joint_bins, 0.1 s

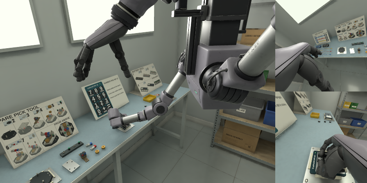R joints 26 -4 49 -45 -95 157, 501 -372 21, 28 -36 -89, -78 -62 1, 4, tips 15 32 109, 22 57 110, 5 44 66, -12 41 59, -28 39 53. L joints 12 142 108 -45 52 -166, 411 317 631, 0 0 -100, -100 0 0, 96, tips 15 12 123, 26 -105 124, 5 -106 125, -16 -106 122, -40 -102 103. Torso joints 609. Base. Camera 306 742 759, 5 -92 -39, -100 -4 -3

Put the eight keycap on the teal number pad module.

128 128 128 128 128 128 14 128 127 128 128 129 128 128 128 128 128 128 128 128 128 128 128 128 128 128 128 128 255 128 128 128 128 128 128 128 128 128 128 128 128 128 128 128 128 128 128 128
